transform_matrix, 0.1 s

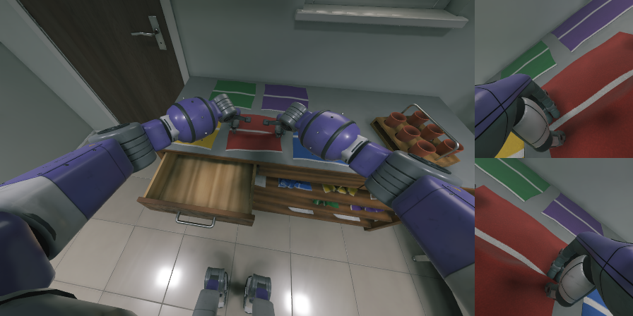R 642 -100 814, 1 0 -100, 100 -4 1, 8, tips 16 38 122, 21 60 124, 4 63 124, -12 60 122. L 651 92 815, 2 0 -100, -100 4 -2, 21, tips 15 -29 124, 21 -66 126, 4 -65 125, -13 -67 122. Base. Head 8 56. Camera 141 10 1338, 55 8 -83, 14 -99 0
right matrix: 0.041 0.999 0.014 0.642 0.999 -0.041 -0.003 -0.100 -0.002 0.014 -1.000 0.814; gripper: 0.008; thumb: 0.016 0.038 0.122; index: 0.021 0.060 0.124; middle: 0.004 0.063 0.124; ring: -0.012 0.060 0.122
left matrix: -0.040 -0.999 0.017 0.651 -0.999 0.040 -0.002 0.092 0.002 -0.018 -1.000 0.815; gripper: 0.021; thumb: 0.015 -0.029 0.124; index: 0.021 -0.066 0.126; middle: 0.004 -0.065 0.125; ring: -0.013 -0.067 0.122
base: 0.000 0.000 0.000
head: 0.140 0.978

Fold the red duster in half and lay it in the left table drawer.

right matrix: 0.041 0.999 0.012 0.642 0.999 -0.041 -0.003 -0.100 -0.002 0.012 -1.000 0.812; gripper: 0.004; thumb: 0.016 0.041 0.121; index: 0.021 0.058 0.124; middle: 0.004 0.061 0.124; ring: -0.013 0.059 0.122
left matrix: -0.040 -0.999 0.014 0.651 -0.999 0.040 -0.002 0.092 0.002 -0.015 -1.000 0.812; gripper: 0.006; thumb: 0.016 -0.044 0.121; index: 0.021 -0.059 0.124; middle: 0.004 -0.062 0.124; ring: -0.012 -0.062 0.122
head: 0.139 0.976
